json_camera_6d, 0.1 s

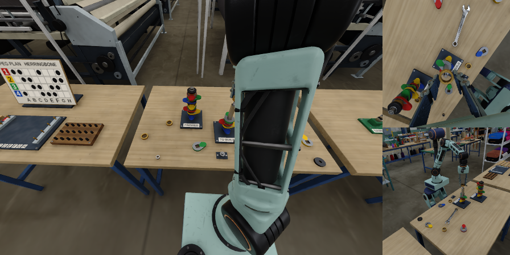R 215 -145 592, 0 63 78, 68 57 -46, 40. Base. Camera 1487, 0 -62 -78
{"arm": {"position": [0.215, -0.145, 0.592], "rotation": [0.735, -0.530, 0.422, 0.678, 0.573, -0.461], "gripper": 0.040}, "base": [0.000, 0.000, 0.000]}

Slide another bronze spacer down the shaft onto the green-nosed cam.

{"arm": {"position": [0.210, -0.134, 0.607], "rotation": [0.736, -0.529, 0.423, 0.677, 0.574, -0.460], "gripper": 0.037}, "base": [0.000, 0.000, 0.000]}
